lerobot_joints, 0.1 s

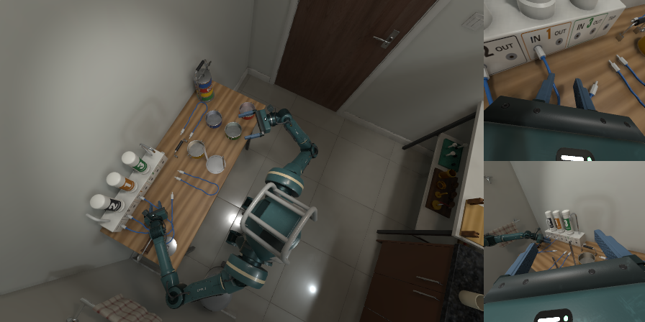R joints -28 53 71 127 -54 60 -29, 344 -364 384, 76 65 -7, 65 -76 -1, 110. L joints 69 47 -82 87 -106 31 1, 624 163 73, 60 -49 -64, -64 -77 -1, 37. Torso joints 422. Base. Camera 182 92 1375, 9 -28 -95, -90 -44 5
{"right_j1.pos": -28.5, "right_j2.pos": 53.5, "right_j3.pos": 70.5, "right_j4.pos": 126.8, "right_j5.pos": -54.5, "right_j6.pos": 60.3, "right_j7.pos": -28.9, "right_grip.pos": 100, "left_j1.pos": 68.5, "left_j2.pos": 46.7, "left_j3.pos": -82.4, "left_j4.pos": 87.0, "left_j5.pos": -105.7, "left_j6.pos": 30.7, "left_j7.pos": 1.4, "left_grip.pos": 34, "t1.pos": 422.4, "forward.pos": 0.0, "left.pos": 0.0, "turn_left.pos": 0.0}

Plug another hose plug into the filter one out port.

{"right_j1.pos": -28.5, "right_j2.pos": 53.6, "right_j3.pos": 70.6, "right_j4.pos": 126.8, "right_j5.pos": -54.4, "right_j6.pos": 60.3, "right_j7.pos": -28.8, "right_grip.pos": 100, "left_j1.pos": 67.5, "left_j2.pos": 45.8, "left_j3.pos": -82.7, "left_j4.pos": 86.8, "left_j5.pos": -92.4, "left_j6.pos": 29.1, "left_j7.pos": -16.2, "left_grip.pos": 34, "t1.pos": 421.6, "forward.pos": 0.0, "left.pos": 0.0, "turn_left.pos": 0.0}
